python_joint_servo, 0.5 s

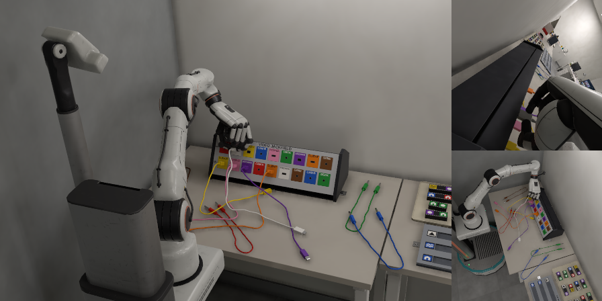R joints -15 45 63 -74 122 62, 655 44 127, -30 -1 -95, -3 -100 2, 4, tips 23 50 154, 25 86 156, 9 64 89, -14 62 80, -31 59 73. Torso joints 442. Base. Camera -1021 -693 1178, 79 36 -50, 38 -92 -7
arm.servo_j([-0.266, 0.791, 1.103, -1.286, 2.135, 1.079])
arm.gripper.move(0.004)
arm.move_thumb(0.023, 0.050, 0.154)
arm.move_index(0.025, 0.086, 0.156)
arm.move_middle(0.009, 0.064, 0.089)
arm.move_ring(-0.014, 0.062, 0.080)
arm.move_little(-0.031, 0.059, 0.073)
torso.move(0.442)
base.move(0.000, 0.000, 0.000)

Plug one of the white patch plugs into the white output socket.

arm.servo_j([-0.266, 0.808, 1.082, -1.291, 2.139, 1.065])
arm.gripper.move(0.000)
arm.move_thumb(0.029, 0.077, 0.139)
arm.move_index(0.031, 0.059, 0.140)
arm.move_middle(0.009, 0.063, 0.089)
arm.move_ring(-0.014, 0.062, 0.079)
arm.move_little(-0.031, 0.059, 0.072)
